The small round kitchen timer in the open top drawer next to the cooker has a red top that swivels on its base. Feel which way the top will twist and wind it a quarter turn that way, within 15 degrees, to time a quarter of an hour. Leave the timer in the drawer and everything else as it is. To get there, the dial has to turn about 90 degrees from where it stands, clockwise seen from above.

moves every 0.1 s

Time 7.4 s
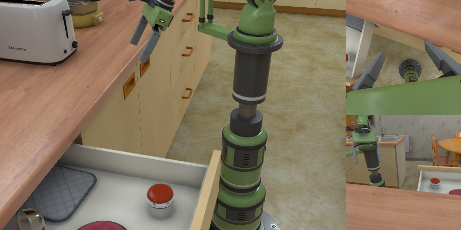C533 R473615517453588491470494595104

R500500500500500500476
R501501495501496500500
R502502488503490500500
R504504479506481499500
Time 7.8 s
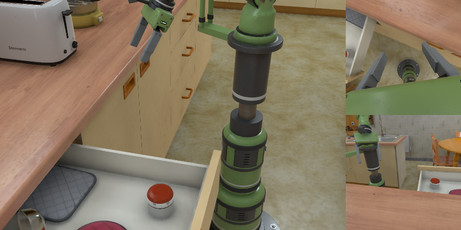C533 R474616514454588489461492592083

R506505470508473499500
R508506464510469500500
R508507460510466501500
R508507459510465501500
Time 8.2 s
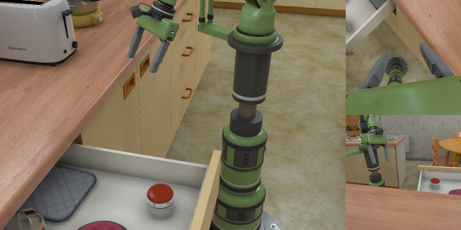C533 R477619499461590482425480563080

R508507458510464502500
R509507457510464503500
R509507458509465505500
R509508458509465506500
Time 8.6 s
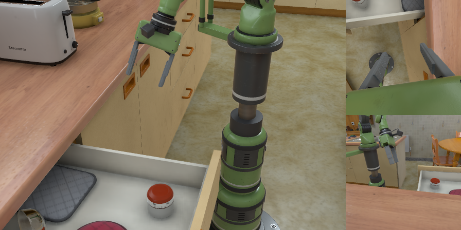C533 R480623482467591476406469513080

R508508457508465506500
R508509458508465507500
R509510458507465508500
R509510459507465508500
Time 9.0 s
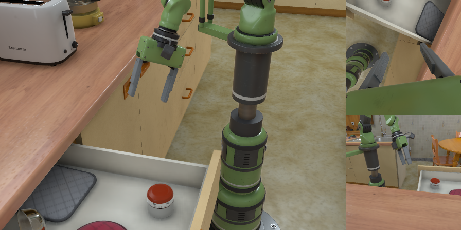C533 R483627465470591472416461462080

R509510459507465509500
R509511460507465509500
R508512460507465509500
R508513462506465510500
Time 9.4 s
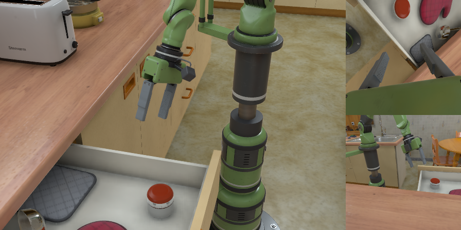C533 R486631448473591468452458423080

R508513463506465510500
R507513465507465510500
R507514466507465510500
R507515468507464510500
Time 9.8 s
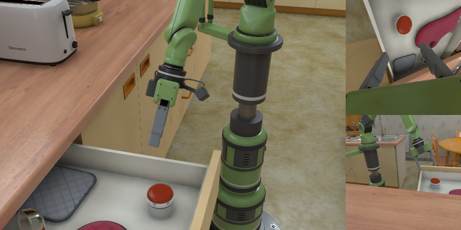C533 R489637434477591465502464407080

R507515471508464510500
R506515473508465510500
R505516476509465509500
R504518480510465508500
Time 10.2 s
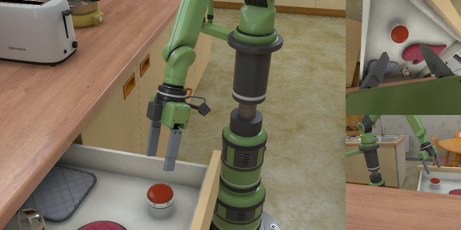C533 R491644423482592466552479417080

R504518484511465508500
R503517489511468507500
R502515493510472505500
R501512496508478504500
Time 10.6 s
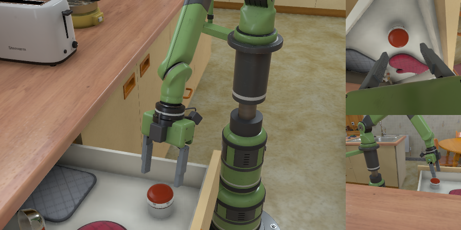C533 R492651419488596474584496446080

R500508498505485502500
R500505500503490501500
R499503500502495501500
hold
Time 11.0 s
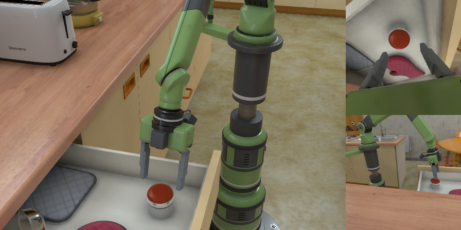C533 R492653418489597477590500457080

hold
R500501501500500500500
R498504505
R496509509
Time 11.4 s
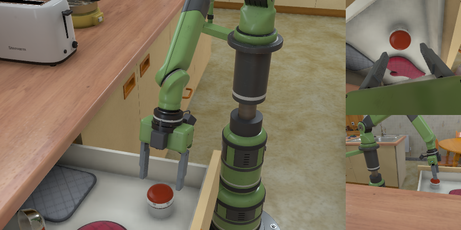C533 R492654420489597477590500457080

R496518507
R498526501
R499525498
R499520497
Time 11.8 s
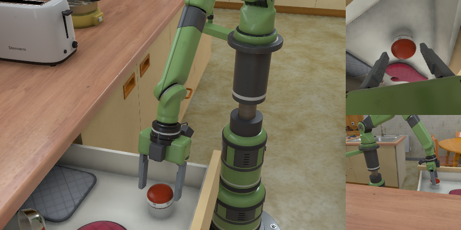C533 R491664420489597477590500457080

R499513498
R499508499
hold
R500501500
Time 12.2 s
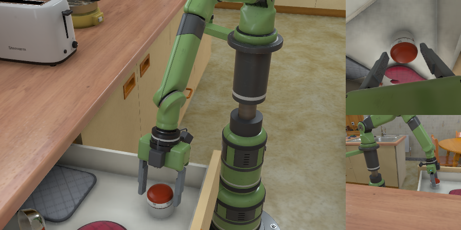C533 R491667420489597477590500457080

hold
hold
R500500500500500500472
hold
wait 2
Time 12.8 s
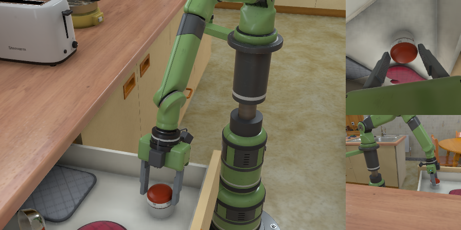C533 R491667420489597477590500457064

hold
hold
hold
hold
R500503499
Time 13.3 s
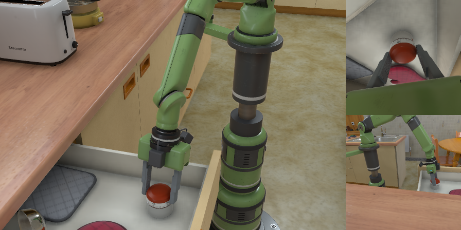C533 R491667420489597477590500457061

R500509499
R500512499500501500500
R500512501501504500500
R501510502501510499500
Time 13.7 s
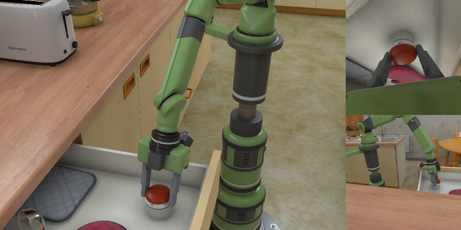C533 R490668419487596476589500454061

R501508503501516499500
R501508503501521499500
R501508503501525499500
R501508503501528499500
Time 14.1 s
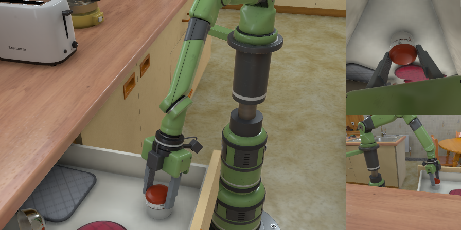C533 R490668419481596481570500429061

R501508503501529499500
R501508503501529499500
R501508504500529499500
R501508504500530499500
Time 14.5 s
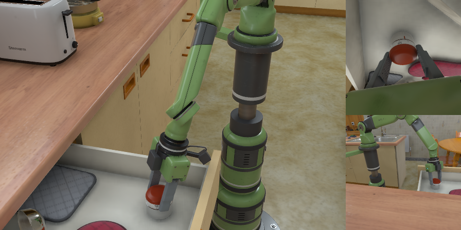C533 R489668419475596490536500407061

R502508504501529499500
R502508504501529499500
R501507504500530500500
R501507504500530500500
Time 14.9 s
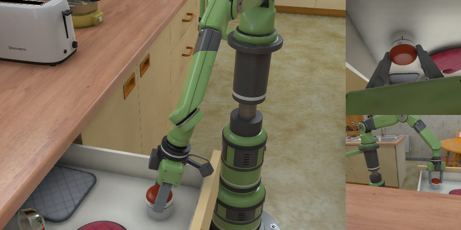C533 R489668420473596501495499400061

R501507504501529499500
R501507503501527499500
R501507504500524499500
R501507504500519500500
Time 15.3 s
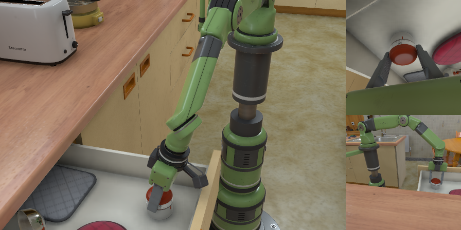C533 R490668420476597510460499408061

R501507503501514500500
R501503502501508500500
R502498503
R502495502
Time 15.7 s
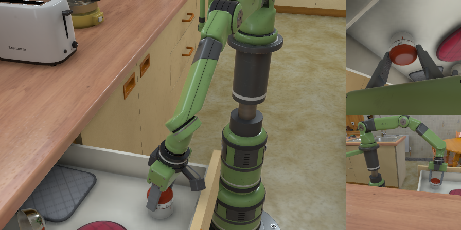C533 R490668421477597513452500412061

hold
R500497499
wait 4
R500498500
hold
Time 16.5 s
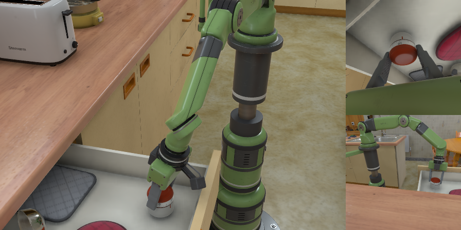C533 R490667421477597513452500412061

hold
hold
R500500500500496500500
R499500499500492500500
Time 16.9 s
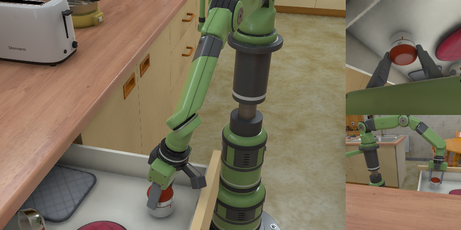C533 R490667421477597512455500411061

R499499499500485500500
R500499499500480500500
R500499500500477500500
R500500500500477500500
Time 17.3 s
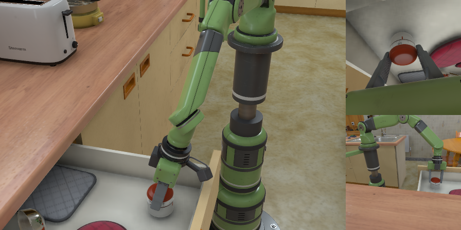C533 R490667421474597504483500402061

R500500500500477500500
R500501499500477500500
R500502499500477500500
R500502499500478500500
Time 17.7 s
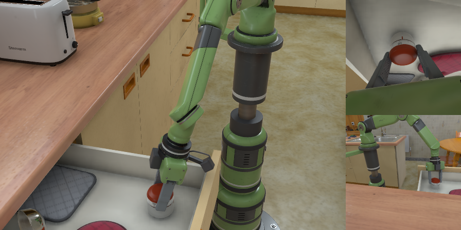C533 R490668420474596495516500401061

R500502500500483500500
R500502500500488500500
R500501500
hold
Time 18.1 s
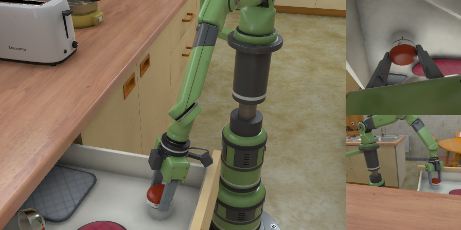C533 R490668420475596491530499405061

R501501501501500500500
hold
hold
R500501500500500500510
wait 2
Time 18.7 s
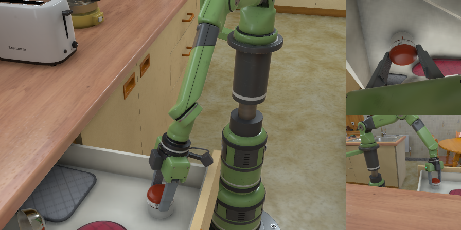C533 R490668420475596491531500405063

hold
R500499500
R500495500
R500490500
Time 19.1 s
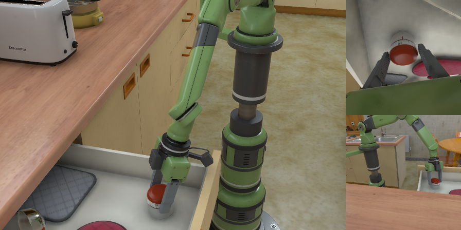C533 R490668420475596492531500405071

R501490500
R501492500
hold
hold
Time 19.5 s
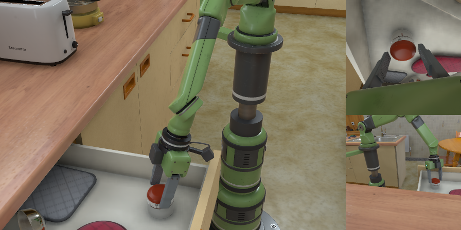C533 R490664420475596492531500405071

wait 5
R500500500500500500479
hold
hold
hold
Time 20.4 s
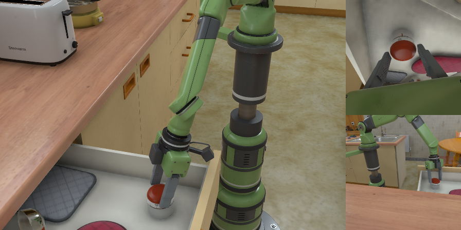C533 R490664420475596492531500405063

hold
hold
R499502500
R499506500
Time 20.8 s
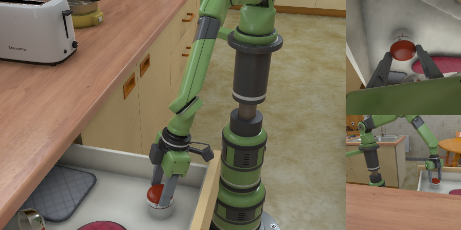C533 R490664420475596492531500405061

R499509500
R500512501
R500513502501500499500
hold
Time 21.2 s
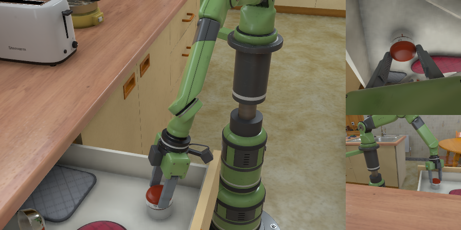C533 R490665419475596491531500405061

hold
hold
R501511504501504499500
R501512504501508499500
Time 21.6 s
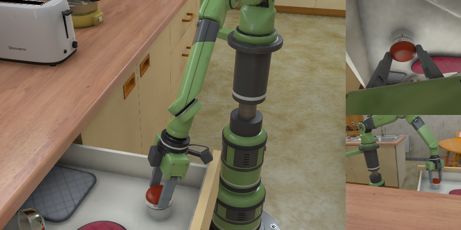C533 R490665419475596492529500404061

R502513504501514499500
R502512505501519499500
R502511505501522499500
R502510505501524499500
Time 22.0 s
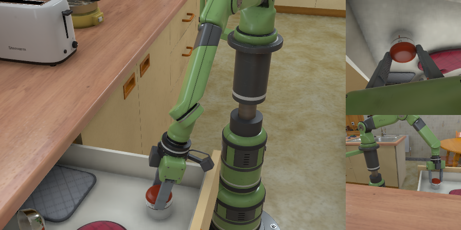C533 R490666420473596498505499400061

R502510505501524499500
R502510504500524499500
R502510504500524499500
R502510504500523499500
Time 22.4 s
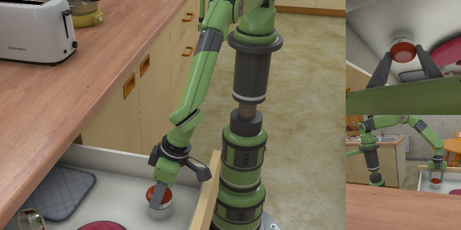C533 R490666420474596507471499404061

R502510504501518499500
R502509504501513499500
R502504503500507499500
R502500502500503499500
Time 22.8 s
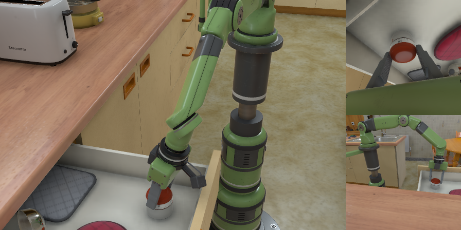C533 R490666421476596512454499411061

R501498500
hold
hold
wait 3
R500498500
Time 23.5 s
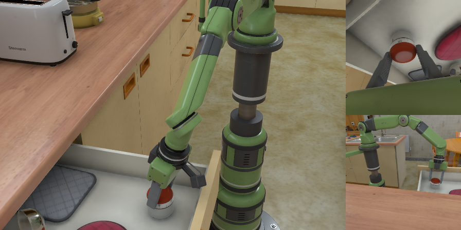C533 R490666421477597512453500412061

hold
hold
hold
R500499500500500500525
hold
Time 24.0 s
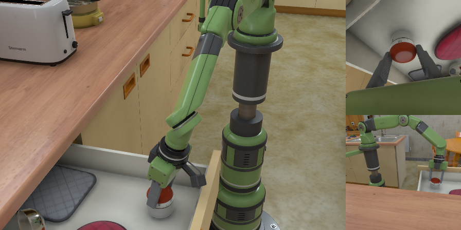C533 R490666421477597512453500412063

hold
R500501500
hold
hold
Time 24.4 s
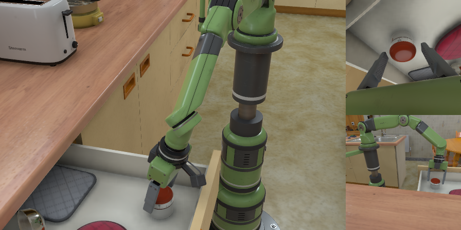C533 R490665421477597512453500412086

R500496500
R500489500
R500478500
R500468500
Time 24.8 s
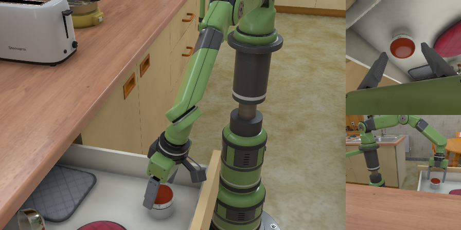C533 R490661421477597512453500412086

R499460499497498502500
R498456497492494506500
R498457495488491508500
R498461494486491507500
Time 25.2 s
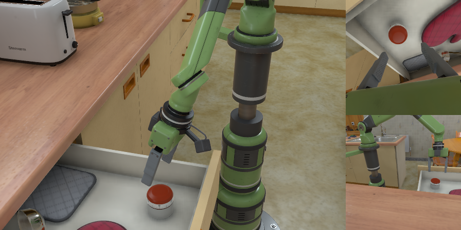C533 R489643419470595500460487409086

R498468494485491506500
R499477494483492504500
R500485495486494502500
hold
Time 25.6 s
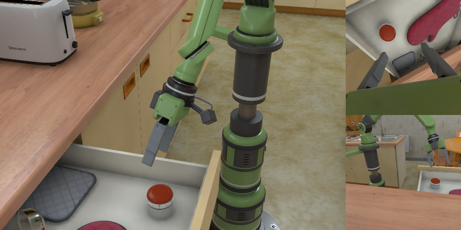C533 R489633417465591476471465411086

hold
R500500500500500500500
R500500500
hold
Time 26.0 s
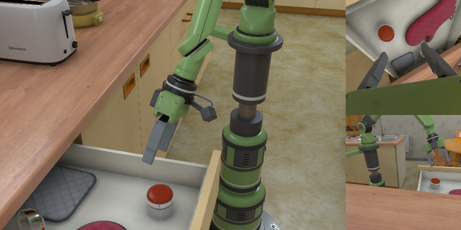C533 R489632417465590474472464411086

hold
hold
hold
hold
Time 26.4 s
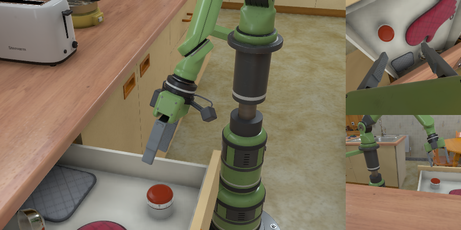C533 R489632417465590474472464411086

hold
hold
hold
hold
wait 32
done
